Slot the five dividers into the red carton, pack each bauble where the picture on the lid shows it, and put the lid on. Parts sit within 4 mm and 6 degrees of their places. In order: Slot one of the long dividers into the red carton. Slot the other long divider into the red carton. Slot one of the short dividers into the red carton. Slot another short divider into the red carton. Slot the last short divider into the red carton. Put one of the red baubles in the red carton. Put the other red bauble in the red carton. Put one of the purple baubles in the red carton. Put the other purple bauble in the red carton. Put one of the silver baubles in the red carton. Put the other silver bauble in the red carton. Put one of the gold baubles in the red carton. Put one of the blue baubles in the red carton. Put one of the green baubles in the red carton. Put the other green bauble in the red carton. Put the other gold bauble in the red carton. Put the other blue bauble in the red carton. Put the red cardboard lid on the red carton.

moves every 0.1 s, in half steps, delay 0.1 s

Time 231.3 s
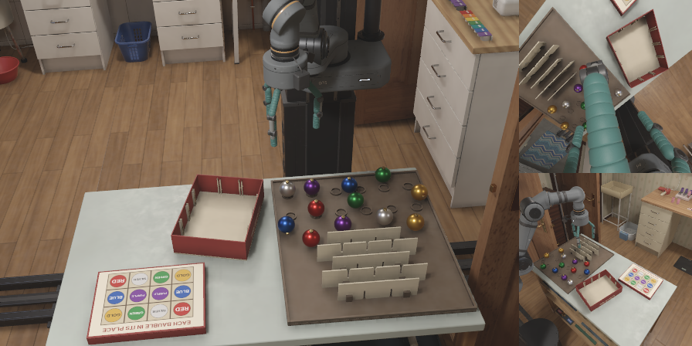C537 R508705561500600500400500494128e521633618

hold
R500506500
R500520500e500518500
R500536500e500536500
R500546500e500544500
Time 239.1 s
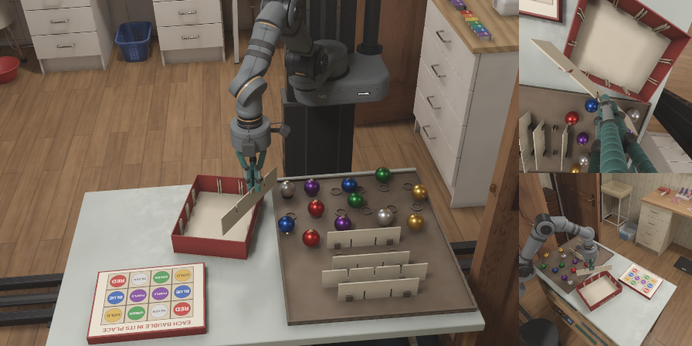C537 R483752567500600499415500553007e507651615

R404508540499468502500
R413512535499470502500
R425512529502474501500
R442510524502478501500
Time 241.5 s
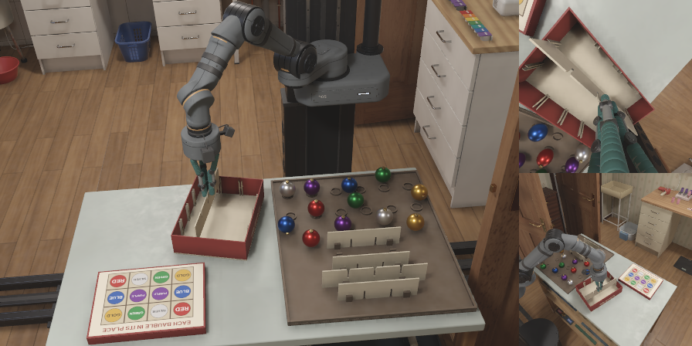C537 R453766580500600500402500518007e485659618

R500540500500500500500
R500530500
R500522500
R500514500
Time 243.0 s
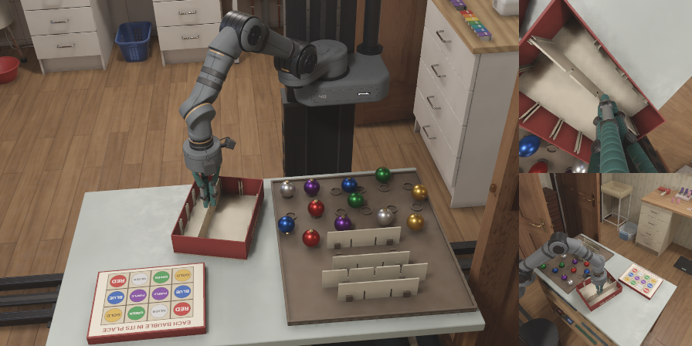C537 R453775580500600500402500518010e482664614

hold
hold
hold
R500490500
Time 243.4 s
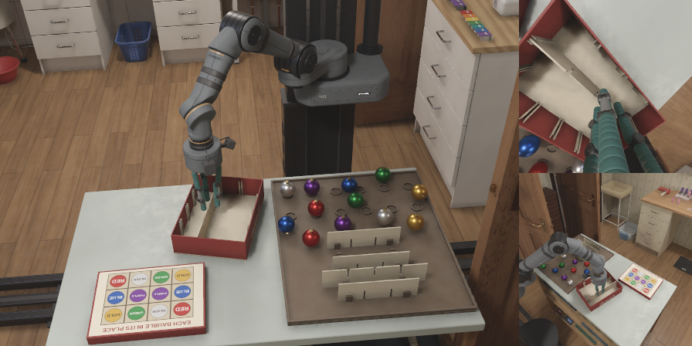C537 R453775580500600500402500518031e482664614

R501468498
R513450492500504500500
R541448476498514499500
R569458459500524497500
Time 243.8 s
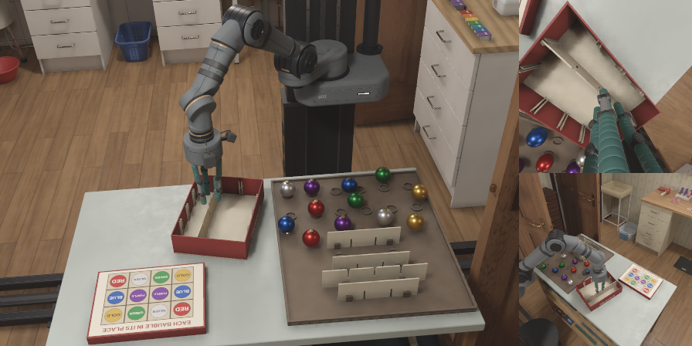C537 R454768579500600500402500520030e484661616

R588470447500530497500
R594482443497532498500
R594490443497532498500
R594494443497532498500
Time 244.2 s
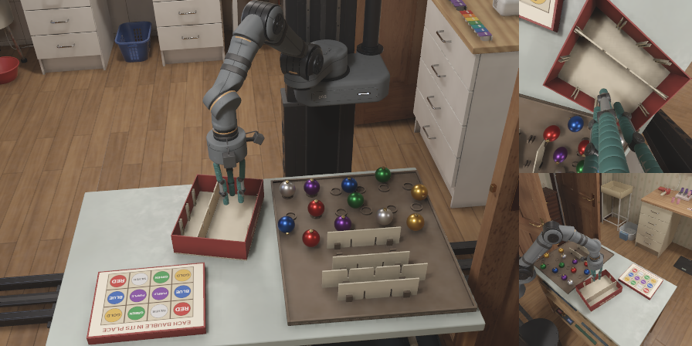C537 R473762568502600498409503542030e496657612

R596498440497532498500
R595502441495532496500
R595502441495532496500
R594502443498534496500
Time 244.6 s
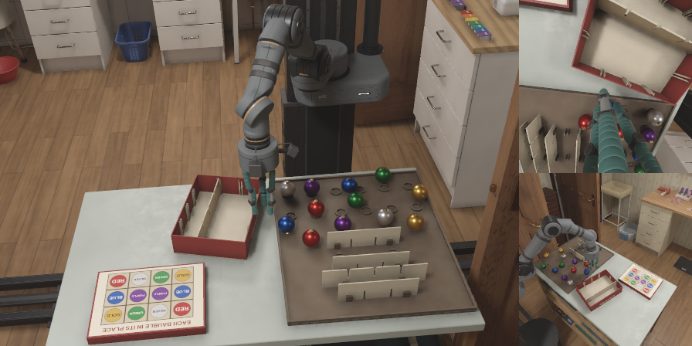C537 R493762555503600495422505562030e509657606

R596502443498532496500
R595502441495532496500
R594502443495532496500
R594502443495532496500
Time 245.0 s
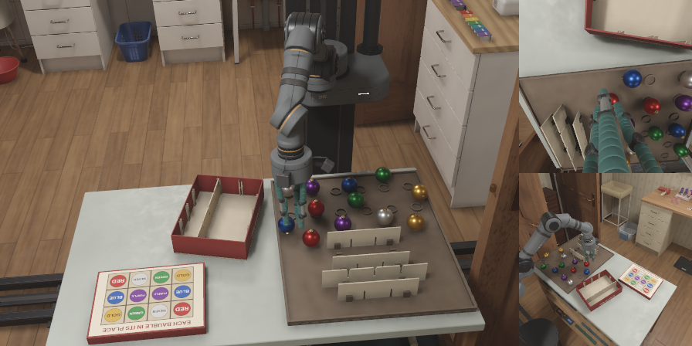C537 R514762542503600492439508579030e522659599

R595502441497532498500
R595502441496532499500
R595502441494532498500
R595502441495532496500
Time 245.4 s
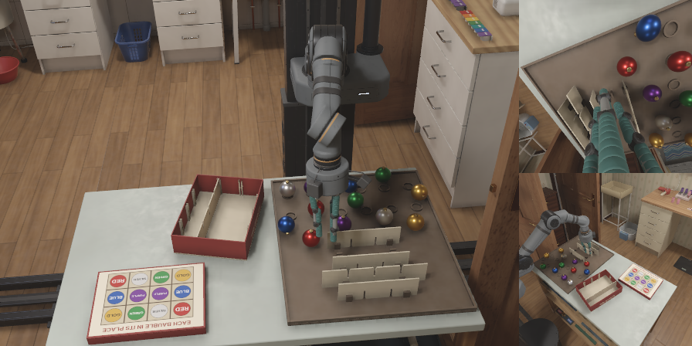C537 R534763530503599489460511591030e536665592

R591502443495532496500
R587502445497530498500
R579502452497526498500
R567502458496522499500
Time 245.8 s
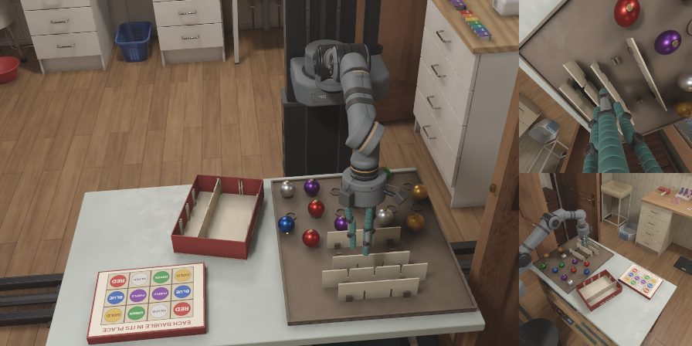C537 R553763518502599487482513598030e549675586

R552500464496518499500
R538500473497514498500
R518500486
hold
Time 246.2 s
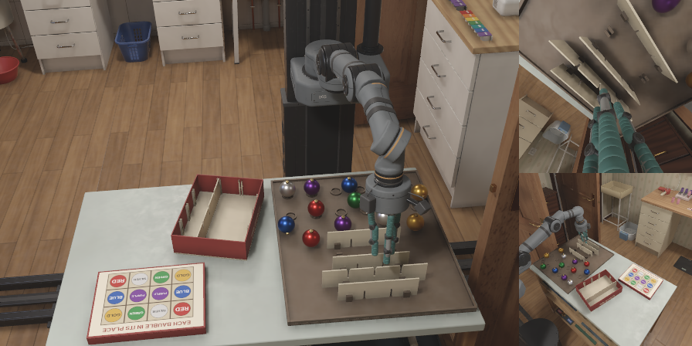C537 R564763512501599485495515599030e557687582

hold
hold
R500524497
R500546497
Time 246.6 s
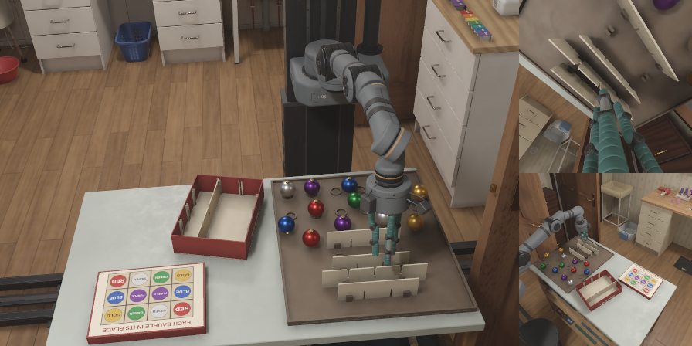C537 R564765511501599484494516599030e557688581

R500550500
R501536498
R500520500
hold
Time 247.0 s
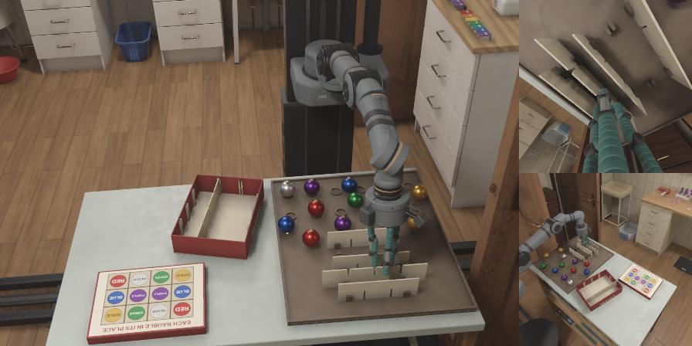C537 R564773511501599485494515599030e557691581

hold
hold
R500500500500500500477
hold
hold
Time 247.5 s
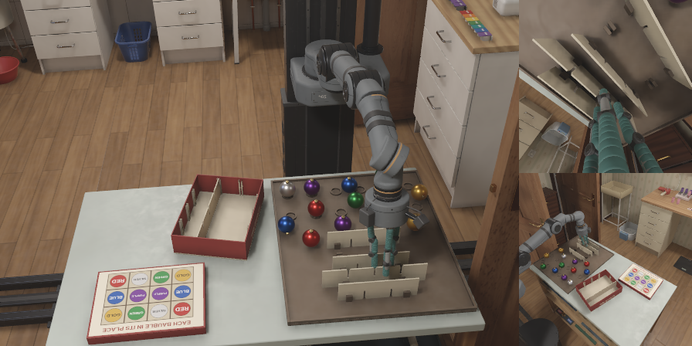C537 R564773511501599485494516599028e557691581

hold
hold
hold
hold
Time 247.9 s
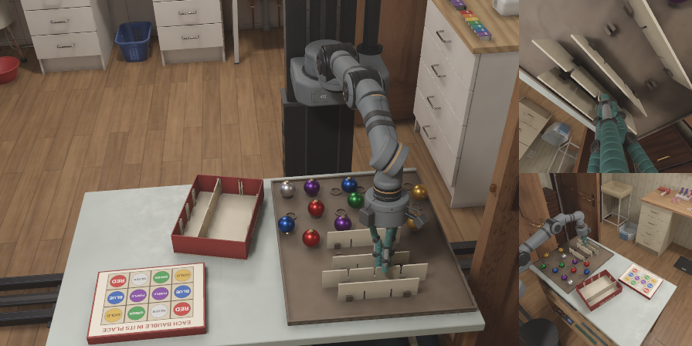C537 R563773512501599485495515599009e557691581

hold
R500492497
R500478497
R500456497
R501436496497500500500
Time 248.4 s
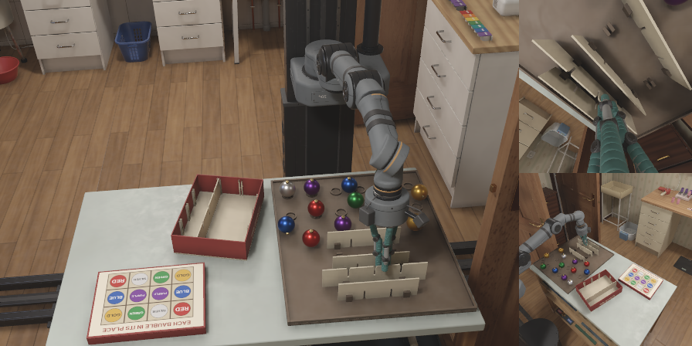C537 R563771512501599485495515599008e557690581

R486426505497494500500
R465428523502486501500
R440438540503476502500
R423456552503470502500
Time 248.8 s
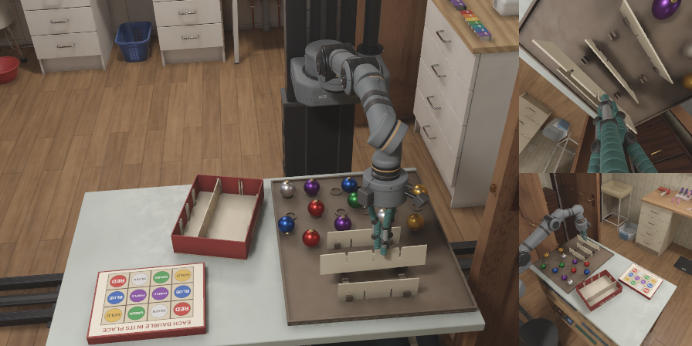C537 R560757513501599484490516598008e555681583

R413472562502466504500
R410480565505464504500
R410488565505462504500
R409498564505464504500
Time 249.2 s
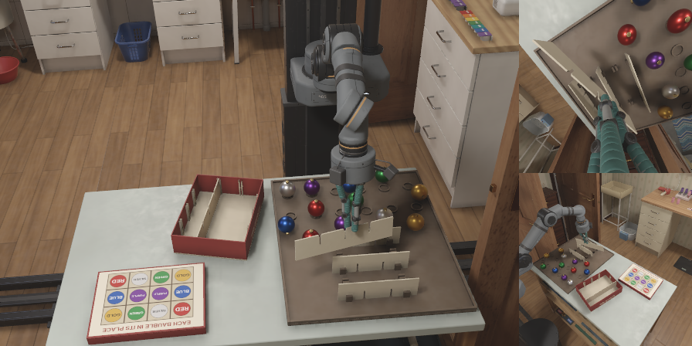C537 R543749525502599486465514593008e543663593

R408502565505464504500
R409502564505464504500
R409502564506464505500
R409504564506464505500
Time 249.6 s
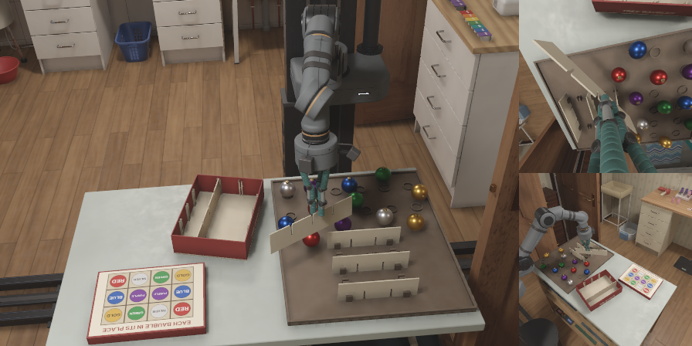C537 R523749539503599489441511580008e530655602

R409504564505464504500
R409502564505464504500
R407502563504464505500
R408502561504464505500
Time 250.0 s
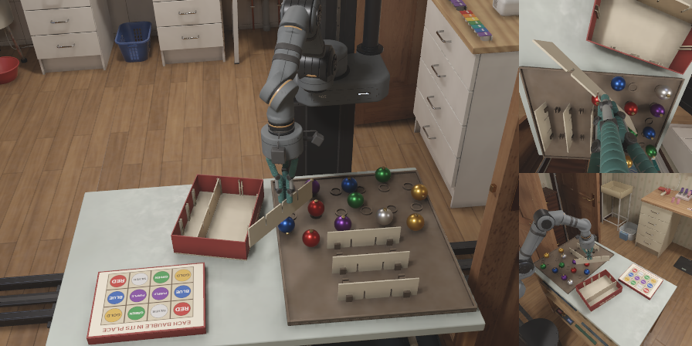C537 R503750553503600492422507562008e519651609

R410504562505464504500e441494535
R411506561505464504500
R415510559505468504500
R427510550503472502500
